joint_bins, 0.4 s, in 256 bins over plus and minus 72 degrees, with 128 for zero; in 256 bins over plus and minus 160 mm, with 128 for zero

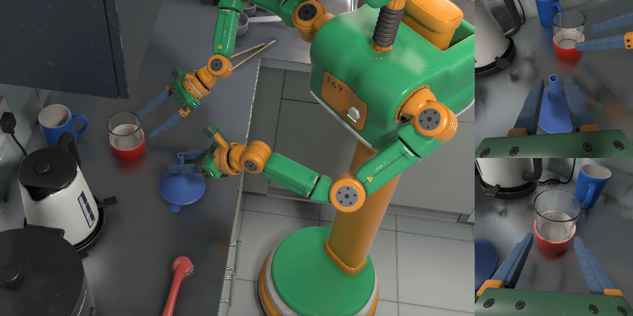R joints 63 86 -108 118 -17 -44 -68, 414 -354 894, 82 -18 -54, -21 -98 1, 65. L joints 47 -4 -64 73 -142 43 1, 430 -195 917, 39 -73 -56, -88 -47 0, 31. Torso joints 816. Camera 889 555 2071, -40 -47 -79, -80 60 4

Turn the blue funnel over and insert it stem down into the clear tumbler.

128 128 128 129 128 128 129 127 128 128 128 129 128 129 128 0 128
